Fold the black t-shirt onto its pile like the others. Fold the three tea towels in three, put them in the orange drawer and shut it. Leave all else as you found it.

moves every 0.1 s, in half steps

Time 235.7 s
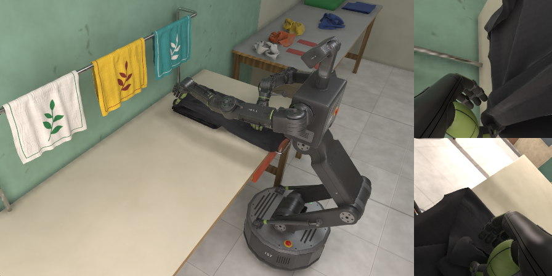C540 R587782623500600500465500406042t515519624i521576625m504576625r487576622l472578609e636751705 L471775669455589511488505401043t515482624i521424625m504424625r487424621l472422609e540731587

R501486499 L511464501494500497500
R501488499 L517462504494502497500
R503492500 L524468505494504497500
R503494500 L531474507494504497500
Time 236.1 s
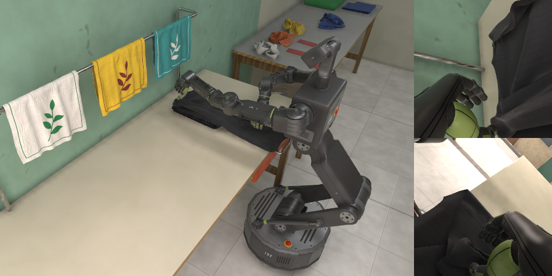C540 R587780624501600500465500406044t515518624i521577625m504576625r487576622l472579609e635750706 L475768670457590508486501401044t515483624i521424625m504423625r487423621l472421609e541726588

L535478509496504496500
R501496499 L536482510499504496500e492492494
L536488510499506496500
L538494509497506494500
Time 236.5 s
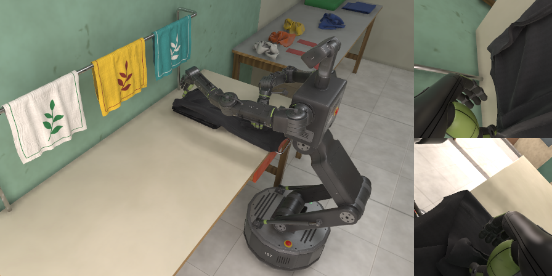C540 R587780624501600500465500406044t515518624i521577625m504576625r487576622l472579609e635750706 L482766673460591507482500402044t515483624i521424625m504423625r487423621l472421609e539725586

R501500499 L539498510497506494500
L538502512499506496500
R503502497 L536506510500508494500
R503502497 L536508510500508494500
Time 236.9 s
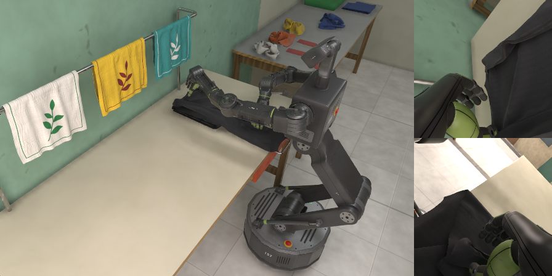C540 R587780624501600500465500406044t515518624i521577625m504576625r487576622l472579609e635750706 L490767676464593508477500403044t515483624i521424625m504423625r487423621l472421609e539727586

R501502499 L535510511500506494500
R503504500 L535512511497506494500
R503506500 L532516509497508494500
R504508499 L527524505499506496500
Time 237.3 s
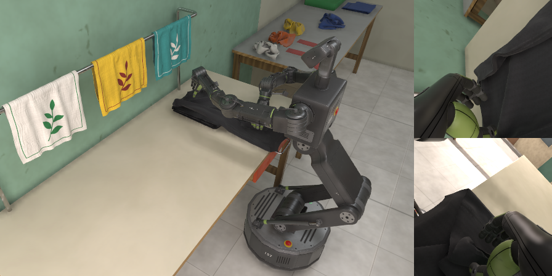C540 R587782624501600500465500406044t515518624i521577625m504576625r487576622l472579609e636751706 L498771679469595509472500404044t515483624i521424625m504423625r487423621l472421609e540729587

R503512497 L517530501499504496500
R503510497 L510526499
R501508499 L504518499
L503510497
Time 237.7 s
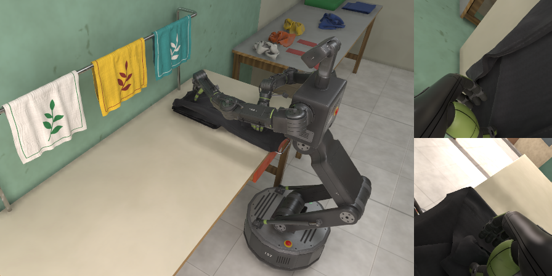C540 R588784624501600500465500406044t515517624i521577625m504576625r487576622l472579609e637752706 L499776679470595508471499404044t515483624i521424625m504423625r487423621l472421609e541732588

L503502497501500499500
hold
hold
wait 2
L500496497
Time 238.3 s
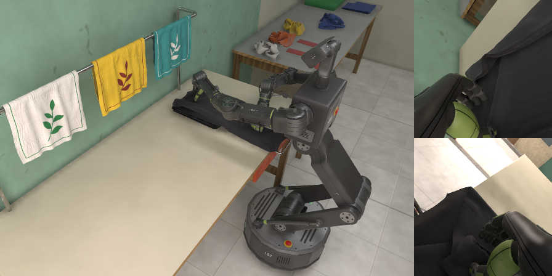C540 R588784624501600500465500406044t515517624i521577625m504576625r487576622l472579609e637752706 L499777679471595509471500404044t515483624i521424625m504423625r487423621l472421609e541733587

L499496499
hold
hold
hold
R501502499 L503500497
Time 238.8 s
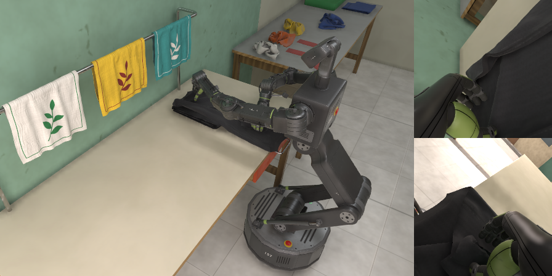C540 R588784624501600500465500406044t515517624i521577625m504576625r487576622l472579609e637752706 L499776679471595509471500404044t515483624i521424625m504423625r487423621l472421609e541732588

R501504499 L503502497
R501508499 L502506496
R501510499 L501508499
R501510499 L501508499
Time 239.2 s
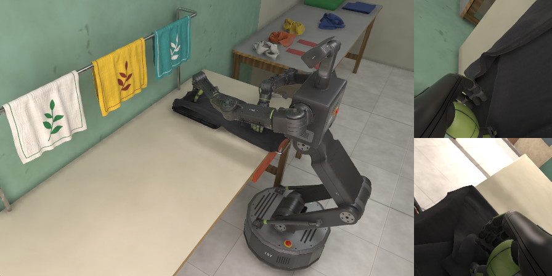C540 R588786624501600500465500406044t515517624i521577625m504576625r487576622l472579609e638753705 L499778679471595509471500404044t515483624i521424625m504423625r487423621l472421609e541733588

R501510499 L503508497
R500508497 L503506497
R500506497 L501504499
hold
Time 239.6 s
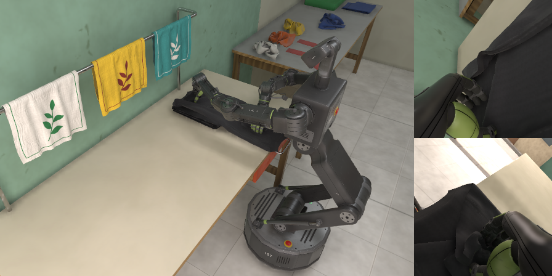C540 R588788624501600500465500406045t515517624i521577625m504576625r487576622l472579609e638754705 L499780679471595509471500404044t515483624i521424625m504423625r487423621l472421609e542734588

hold
R501500499
hold
L502498496
R504500496 L503498492
R507500493500498500500 L505500490
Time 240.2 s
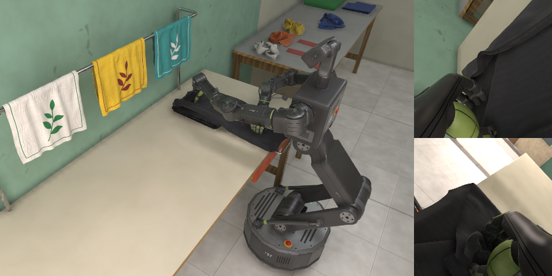C540 R588788624500600500465500406045t515517624i521577625m504576625r487576622l472579609e638754705 L499780679471595509471500404044t515483624i521423625m504423625r487423621l472421609e541735587

R510500491 L506498486
R513500488500498500500 L508498482499498501500
R515500487t501501500 L508498479
R515500487500498500500 L508498479500498500500i501501500
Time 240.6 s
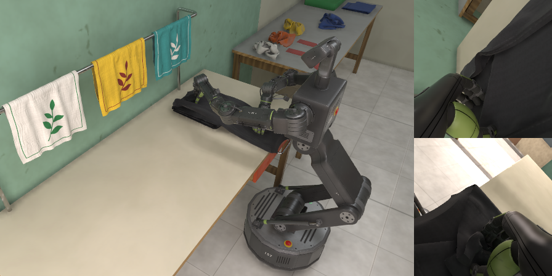C540 R590788622500600501466501406045t514517624i521577625m504576625r487576622l472579609e638754705 L501780676470595509472500404045t515483624i521423625m504423625r487423621l472421609e539736582

R515500487t502502500 L509498481
R515500487499498501500t502502501 L511496482500498500500
R516500488t503502501 L509496481
R515500489500498500500 L509498481i500502500
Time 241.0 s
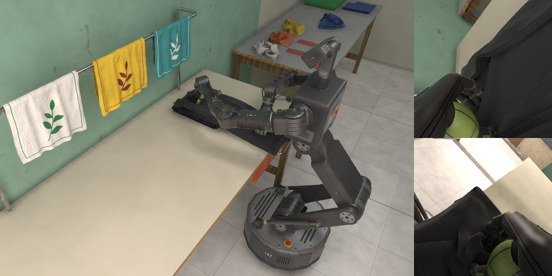C540 R593788619500600500468500405044t514517625i521577625m504576625r487576622l472579609e638755704 L502780672470595508473500404045t515483624i521423625m504423625r487423621l472421609e536738576

R512500489 L508498485500498500500
R509500492t503501500 L505498490
R506500495499500499500t503501500 L503498494e496492496
Le499494499
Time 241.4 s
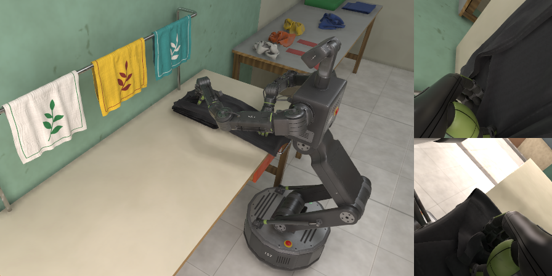C540 R594788618500600500469500405044t515518625i521577625m504576625r487576622l472579609e637756704 L503780670470595508474500403044t515483624i521424625m504423625r487423621l472421609e535738573

hold
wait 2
Rt503501499
Rt503499499i500502500m500502500r500503500l500502500 L501496499t500502500i500498500m500498500r500497500l500497500
R503488500t502494499i500505500m500506500r500506500l500504500 L503482497t500505500i500494500m500495500r500494500l500494500
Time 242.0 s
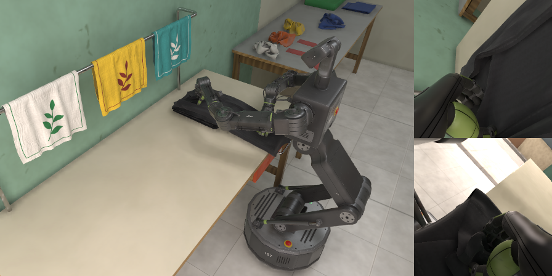C540 R594788618501600500469500405046t516517624i521577625m504577625r487578622l472580609e638756704 L503779670470595508474500403046t515484624i521423625m504422625r487422621l472420609e535738573

R501470501t502493500 L502464496500498497500i500493500r500495500
R491452514500510500500t501493500l500503500 L505448487500492494500i500496500
R479444527499522501500t499498500l500502500 L510444478500484492500
R474454540499530501500t498500500 L513454469502480490500
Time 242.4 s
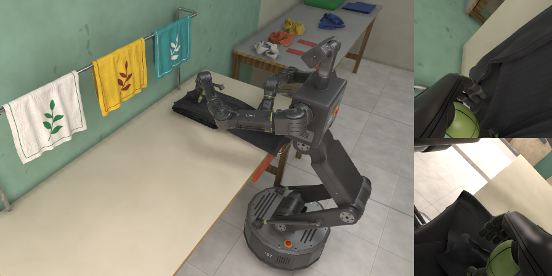C540 R591778622500600499459499409056t517511624i521581625m504582625r487582622l472584609e637751706 L505769667474596506482501402055t515488624i521418626m504419625r487418621l472416609e534734571

R472470547499534501500 L516468467505478490500
R471482548499536501500 L517482465508478490500
R471486548499536501500 L517488465506478492500
R474488546499534501500 L517490465506478492500
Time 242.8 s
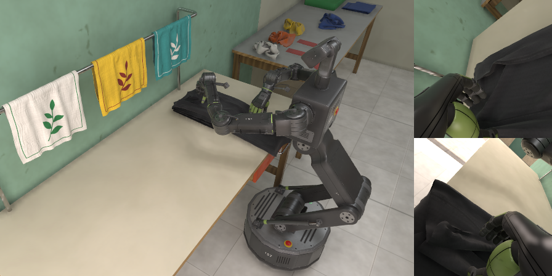C540 R585774633499600498436497423056t516511624i521581625m504582625r487582622l472584609e644747710 L508765659479598507499507400055t515488624i521418626m504419625r487418621l472416609e531735561

R474490546497536503500e529486514 L518490467507478493500e493500457
R474490546498536504500 L518492467507478493500
R475490544498536504500 L518492467507478493500
R477490543498536504500 L520496466509476495500
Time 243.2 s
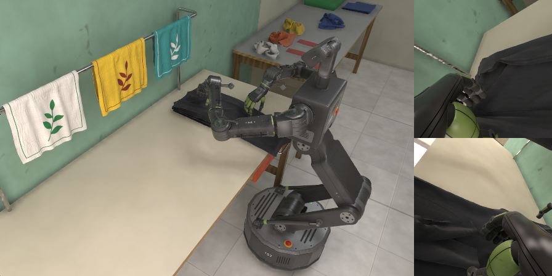C540 R579772643495600496417494444056t516511624i521581625m504582625r487582622l472584609e650745713 L512764652483598509517512402055t515488624i521418626m504419625r487418621l472416609e530735551

R477492540498534504500 L521498467509478495500
R477490540497534506500 L521498467509478495500
R477490537498534507500 L521498467510478496500
R479490536498536507500 L523498466510478496500
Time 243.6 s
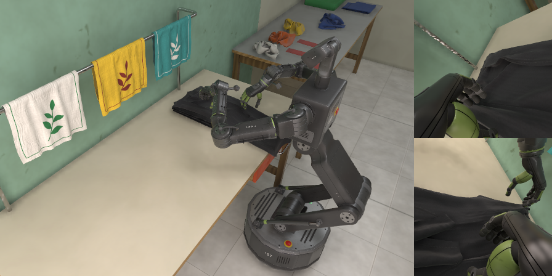C540 R573770652490599496406489468056t516511624i521581625m504582625r487582622l472584609e653745713 L517764645484598514534519408055t515488624i521418626m504419625r487418621l472416609e531738542

R479490536500536508500 L523500466509478498500
R480490534499534511500 L523500466510478499500
R480492534499534511500 L524500467510478499500
R482492533499534511500 L524504467510478499500
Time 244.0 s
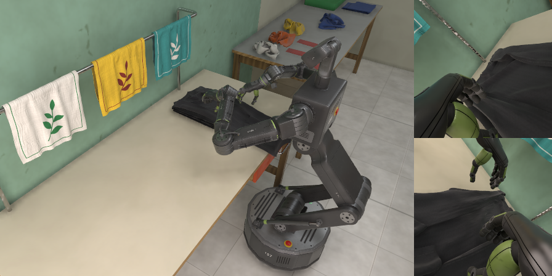C540 R568769660482598498402482494056t516511624i521581625m504582625r487582622l472584609e655746713 L522764638482597519549525417055t515488624i521418626m504419625r487418621l472416609e532742535

R482492530501532513500 L525504469508480500500
R482492530502532514500 L525506469510480502500
R483494529502534514500 L525506469510480502500
R483496526502534514500 L525508469510480502500
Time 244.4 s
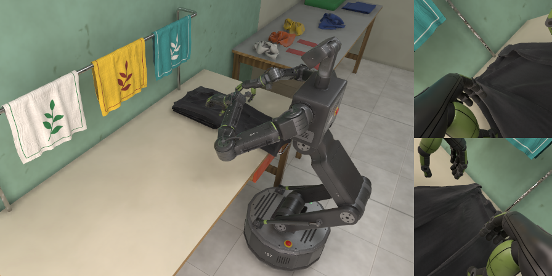C540 R563767668472596505406471518056t516511624i521581625m504582625r487582622l472584609e654750712 L527766631478595523561532428055t515488624i521418626m504419625r487418621l472416609e535746530

R483498526505532514500 L525508469508478503500e509514486
R485498522505528512500 L522508474507482505500
R489498515504520510500 L521506481506488503500
R497498508503512506500 L513506488503492500500
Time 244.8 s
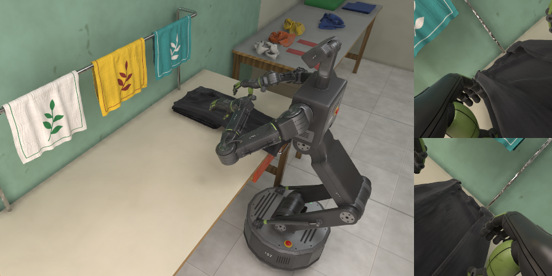C540 R560767672466593513414463534056t516511624i521581625m504582625r487582622l472584609e651754709 L531768626473593525568537437055t515488624i521418626m504419625r487418621l472416609e537749527

R500498503 L504500496
hold
R501498499
hold
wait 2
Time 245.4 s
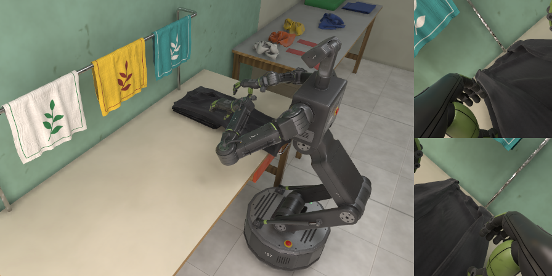C540 R560767672466593514414463535056t516511624i521581625m504582625r487582622l472584609e651754709 L531768626473593525569537438055t515488624i521418626m504419625r487418621l472416609e537750527

L503498500
hold
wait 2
B496500500
B487500500
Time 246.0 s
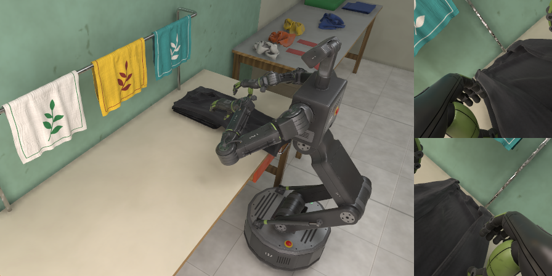C540 R560767672466593514414463535056t516511624i521581625m504582625r487582622l472584609e651754709 L532768626473593525569537438055t515488624i521418626m504418625r487418621l472416609e537750527

B475500500
B463500500
B453500501
B446500501
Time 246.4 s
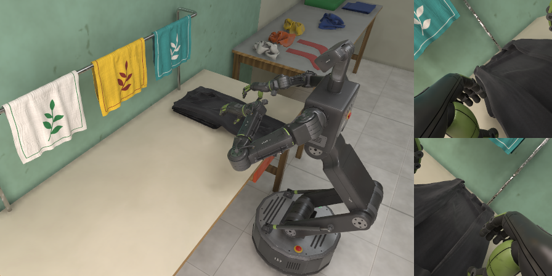C540 R576767662465593514414463535056t516511624i521581625m504582625r487582622l472584609e664754701 L547768616472593525569537438055t515488624i521418626m504418625r487418621l472416609e550750519

B441500501
B438500500
B436500500
L500500500 B436500501
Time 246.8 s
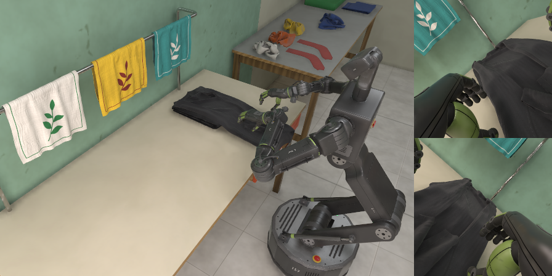C540 R599767647466593514414463535056t516511624i521581625m504582625r487582622l472584609e687754686 L570768601473593525569537438055t515488624i521418626m504419625r487418621l472416609e573750504

B440500501
B445500501
B453500500
B462500500
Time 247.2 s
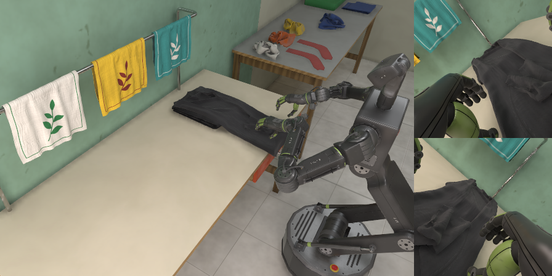C540 R619767635465593514414463534056t516511624i521581625m504582625r487582622l472584609e707754673 L590768589472593525569537438055t515488624i521418626m504419625r487418621l472416609e594750491

B472500500
B484500500
hold
hold
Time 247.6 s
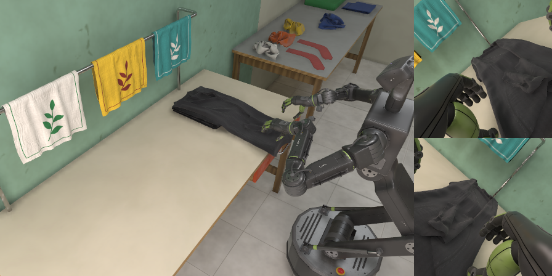C540 R624767632465593514414463535056t516511624i521581625m504582625r487582622l472584609e714754669 L595768585472593525569537438055t515488624i521418626m504419625r487418621l472416609e601750487

hold
hold
hold
R515500492504500507500t499498500i500503500m500502500r500503500l500503500 L515500489505500506500t500502500i500499500m500498500r500498500l500498500
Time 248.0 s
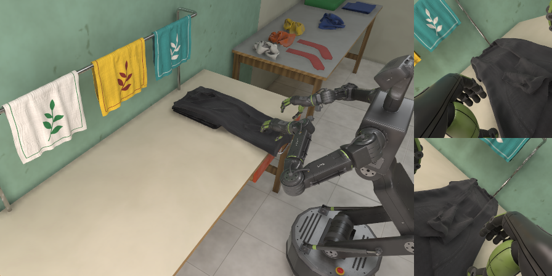C540 R623767632465593514414462534056t516511624i521581625m504582625r487582622l472584609e714754669 L595768586472593525569538438055t515488624i521418626m504418625r487418621l472416609e601750487

R525506488506500516500t499496500i500505500m500504500r500505500l500504500 L522506485511500512500t500505500i500496500m500495500r500495500l501498501
R536514480509502524500 L532514479518500519500
R544518476511502530500 L541518474520500525500l500499500
R545522475513500532500 L542522472523500528500l500498500
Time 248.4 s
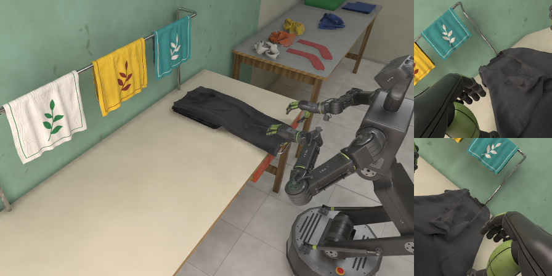C540 R631770628448583521423444531064t515508624i521586625m504586625r487587622l472588609e723760667 L602771581458583537562556445064t515492624i521414626m504414625r487413621l473413610e606756480

R542524478513500532500 L539524475524502527500
R538526479514502533500e559532479 L538528476524502527500
R533526480514502533500 L534528477524500527500
R531532480514500533500 L529532479524500527500e539526472
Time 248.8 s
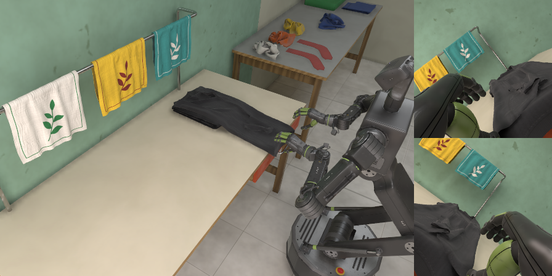C540 R638776623430565529440424525064t515507624i521586625m504586625r487587622l472588609e737767662 L609777576444565551548576457064t515493624i521414626m504414625r487413621l473411609e616764471

R532534482514500533500 L529536482524500527500e535524479
R530540483514500533500 L528540483524500527500
R526542484514500533500 L526542484524500527500
R523544484514500533500 L523546484523500528500
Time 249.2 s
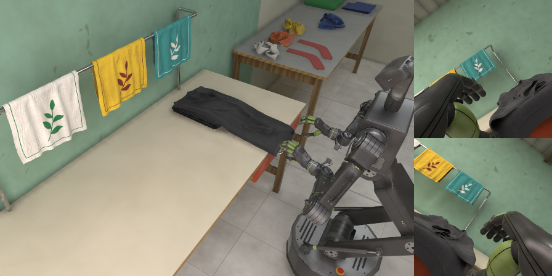C540 R644785620416543534461410516064t515507624i521586625m504586625r487587622l472588609e745773656 L615786573433542561531591472064t515493624i521414626m504414625r487413621l473411609e624770467

R522546485514500533500 L522546485521500526500
R515538489511500527500 L516538491519500521500
R510526493506500519500 L510528496513500515500
R504512499502500509500 L504514499507500507500
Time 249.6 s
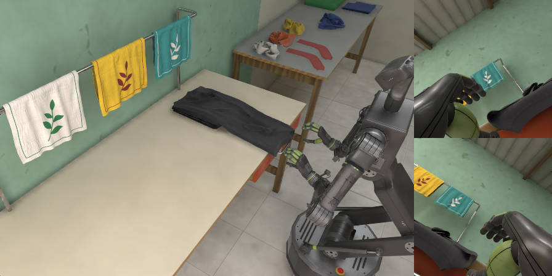C540 R647792618410524536478403509064t515507624i521586625m504586625r487587622l472588609e745778651 L618793571428524565518597484064t515493624i521414626m504414625r487413621l473411609e629776470

R500504500501500501500
hold
hold
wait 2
R499498501 L497498500
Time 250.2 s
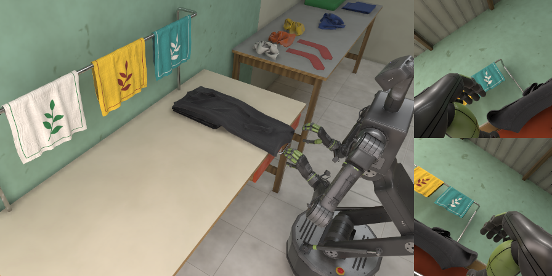C540 R647792618410524536478403509064t515507624i521586625m504586625r487587622l472588609e745778651 L618793571428524565518597484064t515493624i521414626m504414625r487413621l473411609e629776470

R497498503 L496498501
R497500503
R499500501 L499500501
hold
hold
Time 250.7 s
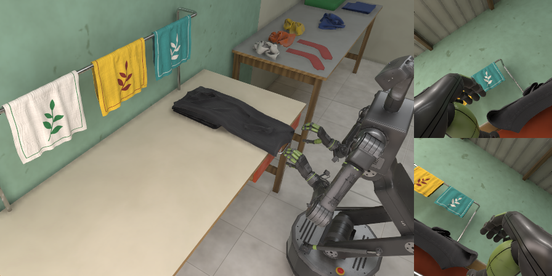C540 R647792618410524537478403509064t515507624i521586625m504586625r487587622l472588609e745778651 L617793571428524565518597484064t515493624i521414626m504414625r487413621l473411609e629776470

R493502504 L491502505
R484506509501502501500 L481506509501498501500
R475510514 L470508514
R468512518500502503500 L462510521501498501500
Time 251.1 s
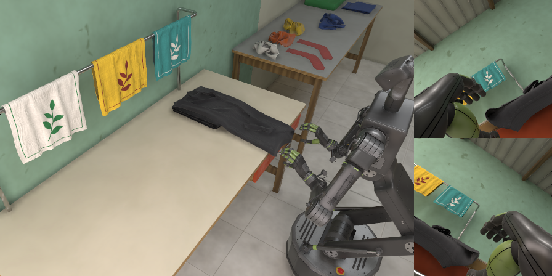C540 R644793620410523537479403509064t515507624i521586625m504586625r487587622l472588609e743779650 L614794573427523565517597485064t515493624i521414626m504414625r487413621l473411609e628777472

R462508521500502503500 L459506524501498501500
R461504522501502501500e470502503 L459502524501498501500e483500523
R464500522501502501500 L459500524501498501500
R465498521 L462498524501498501500
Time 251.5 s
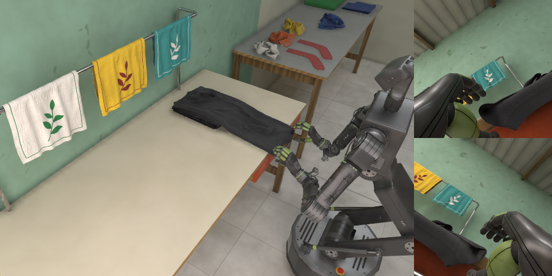C540 R635794625410521539481402508064t515507624i521586625m504586625r487587622l472588609e737780650 L604795578426521564516598486064t515493624i521414626m504414625r487413621l473411609e625777477

R471498518500502500500 L469498520
R478496512 L480498513500498500500
R490498507 L488496505
L496498501
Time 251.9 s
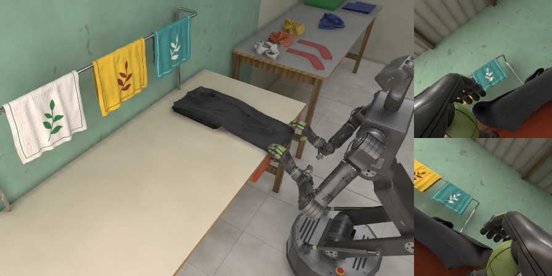C540 R630794628411521540481402509064t515507624i521586625m504586625r487587622l472588609e734780650 L599795581425521563516598487064t515493624i521414626m504414625r487413621l473411609e624777480

hold
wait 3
R501500499 L503500500
R501500499501500501500 L504500499
hold
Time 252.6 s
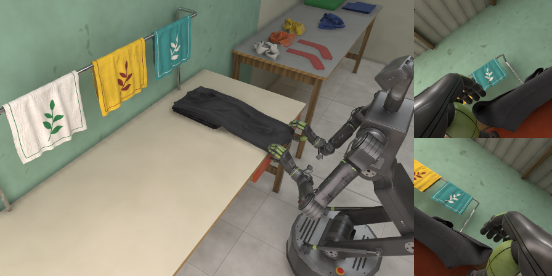C540 R631794628411521540481402508064t515507624i521586625m504586625r487587622l472588609e734780650 L599795581425521563516598487064t515493624i521414626m504414625r487413621l473411609e624777480

hold
hold
R500496500t500507500i500494500m500495500r500495500l500494500 L500496500t500494500i500505500m500505500r500505500l500504500
R500494500 L500494500
R500492500i500494500r500495500l500495500 L500492500m500505500r500505500l500504500
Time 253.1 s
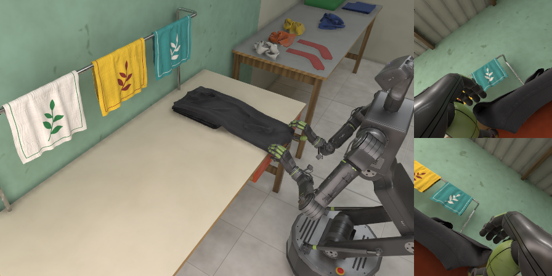C540 R631794628411520540481402508054t515513624i521581625m504582625r487583622l472582609e734780650 L600794581425521563516598487055t515488624i521418626m504418625r487417621l473415609e624777480

R500492500t500504500i500495500m500495500r500495500l500494500 L500492500t500496500i500505500m500505500r500505500l499504500
R500494500t500504500i500495500r500495500l500494500 L500494500t500496500i500505500m500505500r500505500l500504500
R500494500t500504500i500495500m500496500r500495500l500494500 L500494500t500496500i500505500m500505500r500505500l500504500
R500494500t500504500i500496500m500496500r500495500l500494500 L500494500t500496500i500505500m500505500r500505500l500504500
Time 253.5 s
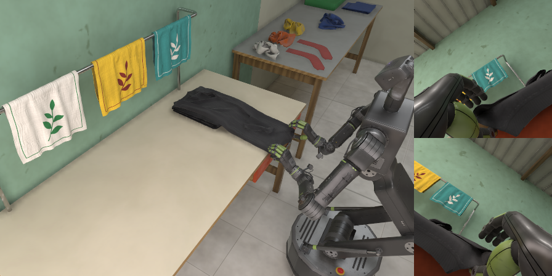C540 R630792628411520540481402508044t515517624i521575625m504577625r487577622l472576609e734780651 L599793581425521563516598487045t515484624i521424626m504424625r487423621l473420609e624777479

R500494500t500503500i500495500m500496500r500495500l500494500 L500494500t500496500i500505500m500505500r500505500l500504500
R500492500t500503500i500496500m500496500r500494500l500495500 L500494500t500496500i500506500m500505500r500505500l500504500
R500492500t500503500i500496500m500496500r500494500l500495500 L500492500t500496500i500506500m500505500r500505500l500504500
R500494500t500504500i500496500m500496500r500494500l500495500 L500492500t500496500i500506500m500505500r500505500l500504500
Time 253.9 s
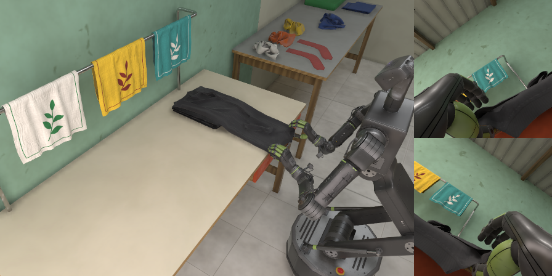C540 R630791628411520540481402508036t515521624i521570625m504572625r487570622l472569609e734779651 L599792581425521563516598487034t515479624i521431626m504430625r487429621l473425609e624777479

R499494501t500504500i500496500m500496500r500494500l500495500 L500494500t500496500i500506500m500505500r500505500l500504500
R499492501t500504500i500496500m500496500r500494500l500495500 L500494500t500496500i500506500m500505500r500505500l500504500
Rt500504500i500496500m500496500r500494500l501495500 L500494500t500496500i500506500m500505500r500505500l500504500
R501496499t500504500i500496500m500496500r500494500l501495500 Lt500496500i500506500m500505500r500505500l500505500
